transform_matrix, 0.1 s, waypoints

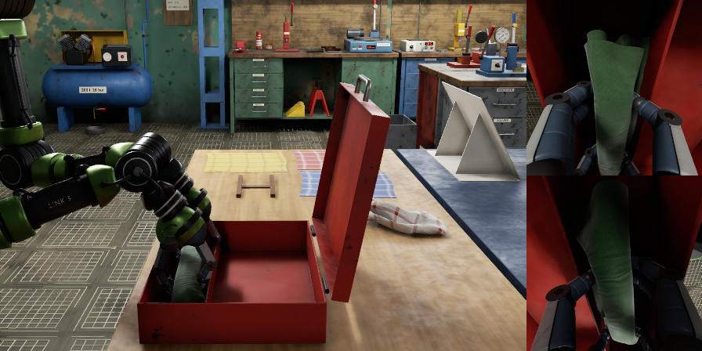R 508 -77 38, 6 0 -100, -100 0 -6, 27, tips 0 -21 145, 12 22 147, -12 23 147. L 505 54 36, 6 0 -100, 100 0 6, 24, tips 0 21 145, 12 -21 147, -12 -20 146. Base. Camera 671 -1135 545, -2 96 -27, 100 2 0
right matrix: 0.003 -0.998 0.056 0.508 -1.000 -0.003 0.000 -0.077 0.000 -0.056 -0.998 0.038; gripper: 0.027; thumb: 0.000 -0.021 0.145; index: 0.012 0.022 0.147; middle: -0.012 0.023 0.147
left matrix: 0.001 0.998 0.060 0.505 1.000 -0.001 0.004 0.054 0.004 0.060 -0.998 0.036; gripper: 0.024; thumb: 0.000 0.021 0.145; index: 0.012 -0.021 0.147; middle: -0.012 -0.020 0.146
base: 0.000 0.000 0.000

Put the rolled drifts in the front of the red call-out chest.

right matrix: 0.001 -0.999 0.046 0.509 -1.000 -0.002 -0.003 -0.077 0.003 -0.046 -0.999 0.043; gripper: 0.034; thumb: 0.000 -0.029 0.146; index: 0.012 0.024 0.147; middle: -0.012 0.023 0.146
left matrix: 0.002 0.999 0.048 0.505 1.000 -0.002 -0.004 0.054 -0.004 0.048 -0.999 0.043; gripper: 0.041; thumb: 0.000 0.031 0.147; index: 0.012 -0.027 0.147; middle: -0.012 -0.029 0.146
base: 0.000 0.001 0.000
